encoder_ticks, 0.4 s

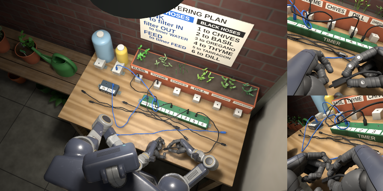R joints 86 2 -53 108 72 -113 -8, 320 -141 929, -39 76 -52, 90 44 -2, 0, tips 14 39 124, 24 56 125, 7 52 124, -10 41 60, -22 40 55. L joints 6 43 -115 114 -23 -97 156, 314 -117 909, 34 -72 -61, -91 -42 0, 26, tips 17 -18 106, 16 -75 108, 6 -44 77, -10 -40 65, -21 -39 59. Torso joints 588. Base. Camera -50 -156 2372, 39 17 -91, 37 -93 -2
3021,2075,1440,3276,2869,765,1960,0,14,39,124,24,56,125,7,52,124,-10,41,60,-22,40,55,2116,2538,741,3350,1786,943,3829,26,17,-18,106,16,-75,108,6,-44,77,-10,-40,65,-21,-39,59,588,0,0,2048

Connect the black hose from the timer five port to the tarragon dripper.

3041,2154,1473,3318,2929,758,2056,0,15,42,123,24,54,125,7,52,124,-10,41,60,-21,40,55,2153,2537,817,3404,1810,945,3685,26,17,-18,106,16,-75,108,6,-44,75,-10,-40,66,-21,-39,59,587,0,0,2048
